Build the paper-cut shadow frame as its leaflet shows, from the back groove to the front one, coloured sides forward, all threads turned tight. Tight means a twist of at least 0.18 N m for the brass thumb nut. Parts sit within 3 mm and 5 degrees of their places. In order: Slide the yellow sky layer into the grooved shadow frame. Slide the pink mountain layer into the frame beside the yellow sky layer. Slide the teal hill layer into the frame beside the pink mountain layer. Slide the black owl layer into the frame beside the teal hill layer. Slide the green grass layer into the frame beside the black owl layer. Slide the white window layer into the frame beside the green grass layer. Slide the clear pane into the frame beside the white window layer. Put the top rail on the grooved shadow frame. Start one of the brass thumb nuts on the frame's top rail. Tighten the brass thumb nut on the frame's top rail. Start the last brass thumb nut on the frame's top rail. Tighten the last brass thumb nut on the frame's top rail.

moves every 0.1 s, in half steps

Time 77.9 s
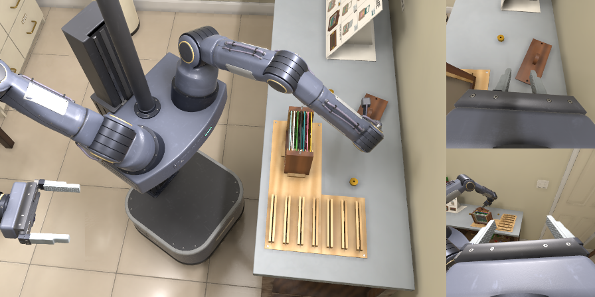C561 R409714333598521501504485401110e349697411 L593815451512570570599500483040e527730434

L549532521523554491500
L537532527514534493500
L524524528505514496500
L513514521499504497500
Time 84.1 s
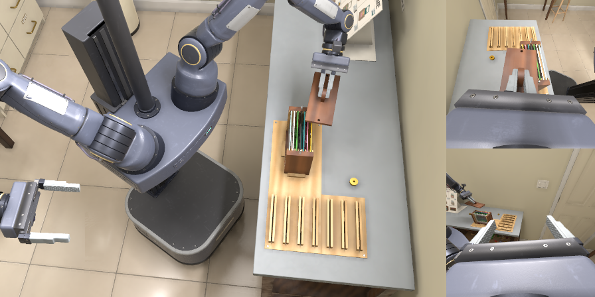C561 R409714333598521501504484401110e349697411 L561788454484562423402500520012e520693484

L491518496486470503500
L496508499493486500500
hold
hold
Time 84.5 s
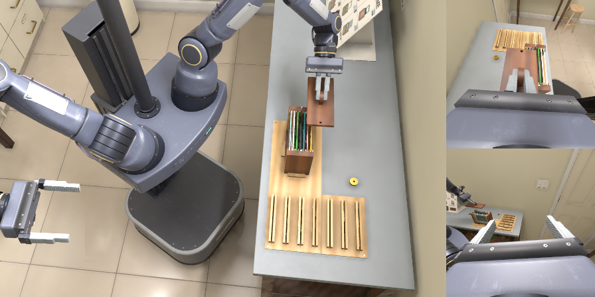C561 R409714333598521501504484401110e349697411 L560789454492559419401500510012e520693486

hold
hold
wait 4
L480500479
L462500455
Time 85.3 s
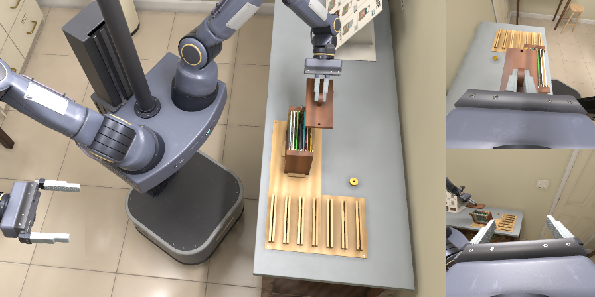C561 R410714333598521501504484401110e349697411 L558790451492559420401500511012e519692486

L447500435
L438502427
L443506435
L454512450
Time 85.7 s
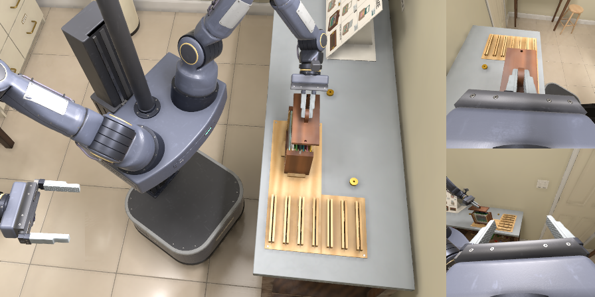C561 R409714333598521501504484401110e349697411 L546791437492559420401500511012e513688484

L476520472
L487526487e516512480
L497518498
hold
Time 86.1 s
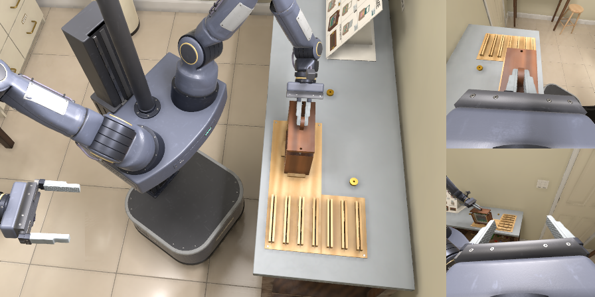C561 R410714333598521501504485401110e349697411 L544795434492559420401500511012e515690481

hold
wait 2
L499500502
L499504502
L499506502
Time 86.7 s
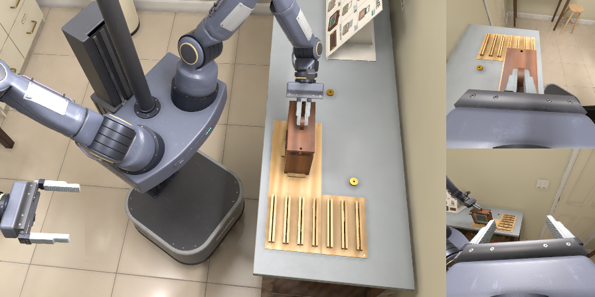C561 R409714333598521501504484401110e349697411 L544795434492559420401500511012e516690481

L500506500
L500506500
L500508500
L499508502
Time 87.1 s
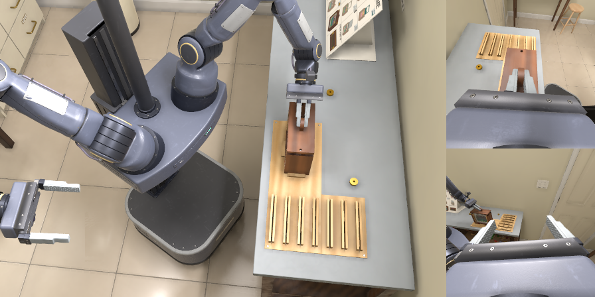C561 R409714333598521501504484401110e349697411 L544797434492559420401500511012e517691480

L499510502
L499510502
L501510503
L501510503
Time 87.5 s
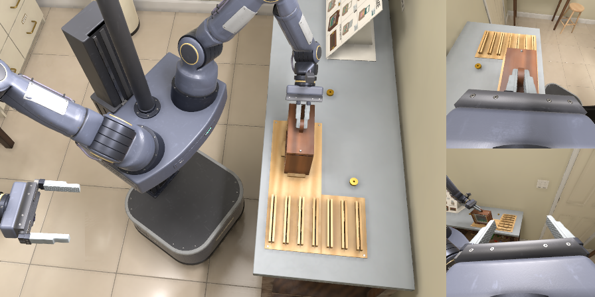C561 R409714333598521501504484401110e349697411 L544799434492559420401500511012e519693480

L499510502
L500508500
hold
L499498502
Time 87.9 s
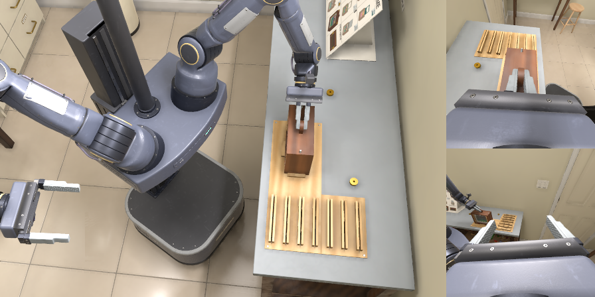C561 R409714333598521501504484401110e349697411 L544801434491559419401500511012e520694479

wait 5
L500500500500500500530
hold
hold
hold
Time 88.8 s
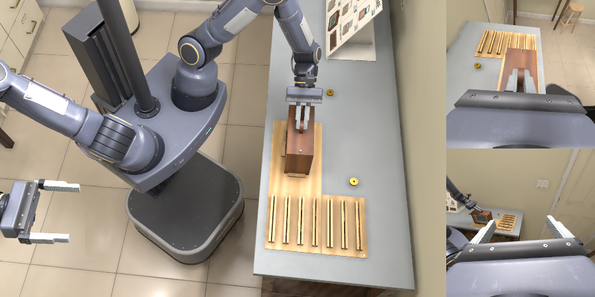C561 R409714333598521501504484401110e349697411 L544801434491559419401500511015e520694479

hold
hold
hold
hold
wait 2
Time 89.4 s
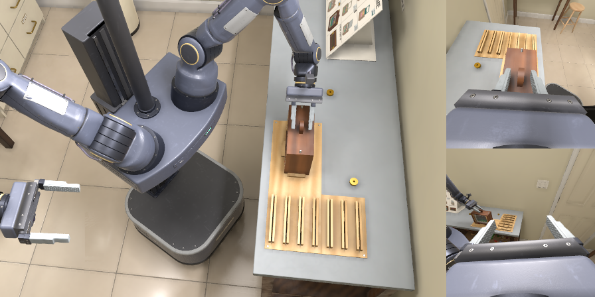C561 R409714333598521501504484401110e349697411 L544801434492559420401500511042e520694479

L501470506502498501500
L505446513504496501500
L521446536513488499500
L536464561523482498500
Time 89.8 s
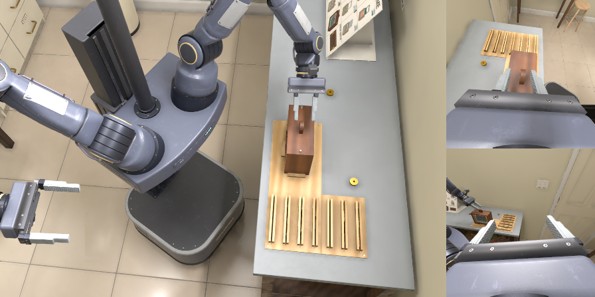C561 R409714333598521501504484401110e349697411 L546793437495562422400500507042e512687484

L546484575527476499500
L548500578529476500500
L548508578529476503500
L548510578529476503500
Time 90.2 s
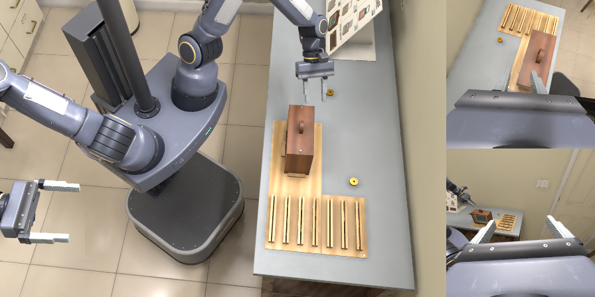C561 R409714333598521501504484401110e349697411 L557792455508579439401500487042e506684487

L546510579530476506500e498498482
L544510578530474506500e505504472
L543516575529474507500
L540524573529476507500
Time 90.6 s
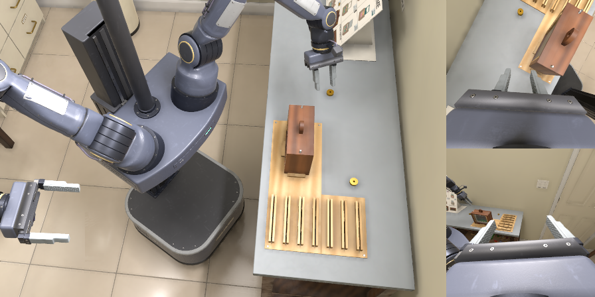C561 R409714333598521501504484401110e349697411 L566794469513589456404500471042e507684482

L535534569528476509500
L535540567528476512500
L531548562528476512500
L529556558527476513500
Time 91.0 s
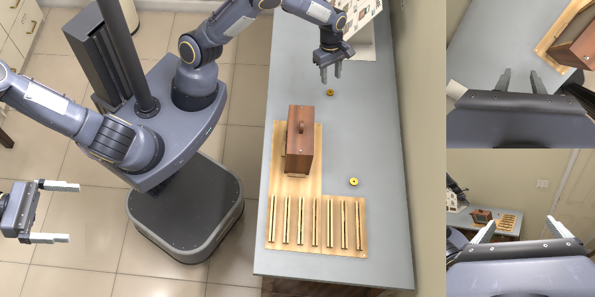C561 R409714333598521501504484401110e349697411 L574804485510597480412500453042e516691472

L524562557527474513500
L523564552524476514500
L520570545520480513500
L516572537517484511500
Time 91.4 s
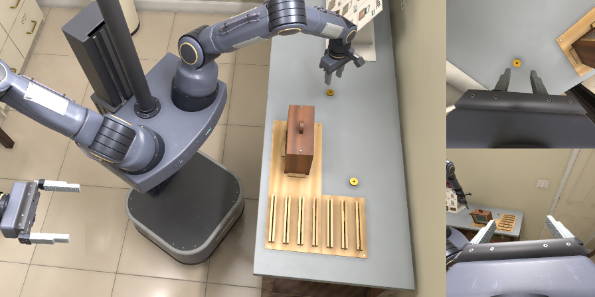C561 R409714333598521501504484401110e349697411 L579818495502600497420500439042e528706463

L509560523510490507500
L503542509
L498522503
hold
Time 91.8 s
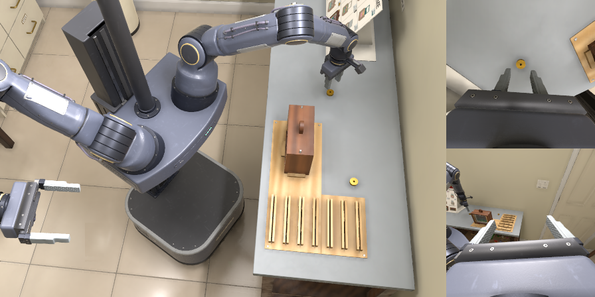C561 R410714333598521501504484401110e349697411 L579826497500600500422500437042e534714462

hold
L500498500
hold
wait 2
L500522500
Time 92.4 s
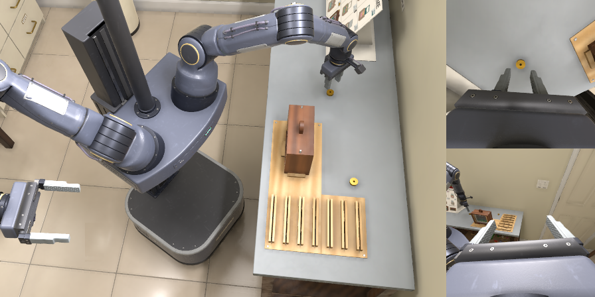C561 R410714333598521501504484401110e349697411 L579826497500600500422500437042e534714462

L500544500500498500500e519534493
L500554500e522540496
L500552500
L499544502
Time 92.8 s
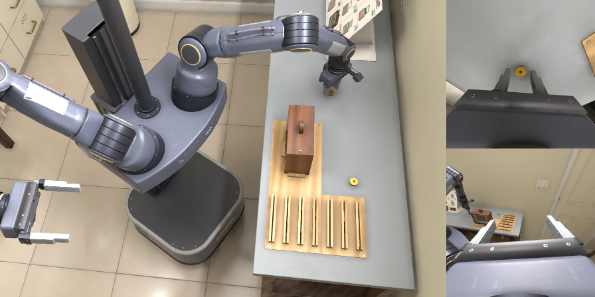C561 R410714333598521501504485401110e349697411 L579838497500600500423500436042e538721462

L499532502
L500518500
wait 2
L497498501500500500460
L499500502500500500460
